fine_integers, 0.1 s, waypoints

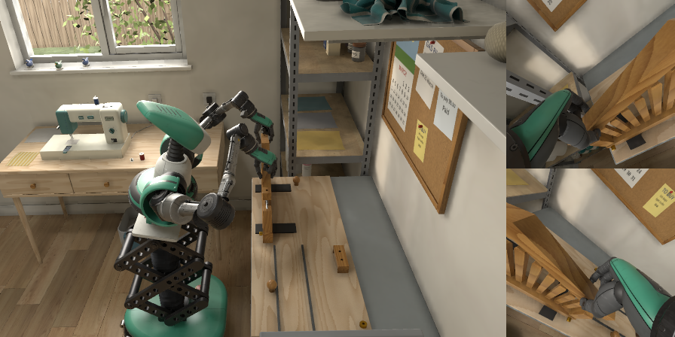R 448 -95 278, 0 -1 -100, 100 1 0, 16, tips 16 24 125, 16 66 126, 7 45 63, -10 43 56, -22 41 51. L 446 227 259, 0 -2 -100, -100 -1 0, 15, tips 15 -25 124, 15 -67 125, 7 -45 63, -11 -42 56, -22 -42 51. Base. Camera 427 -1522 1185, -2 85 -52, 100 0 -3
44811,-9541,27803,21985,22271,-131,1618,1578,2411,12459,1554,6553,12568,662,4505,6297,-992,4334,5576,-2183,4138,5117,44615,22750,25885,22291,-21996,223,1532,1531,-2546,12443,1492,-6692,12530,673,-4464,6299,-1050,-4218,5588,-2213,-4207,5101,0,0,0

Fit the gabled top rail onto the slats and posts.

44790,-9598,27059,22063,22279,-28,127,1622,4080,12030,1712,4835,12046,664,4426,6353,-1004,4362,5555,-2092,4003,5231,44669,22748,25106,22260,-22225,1,16,1607,-4219,11953,1718,-5050,12042,675,-4468,6295,-1072,-4243,5560,-2145,-4112,5161,9,-65,-4
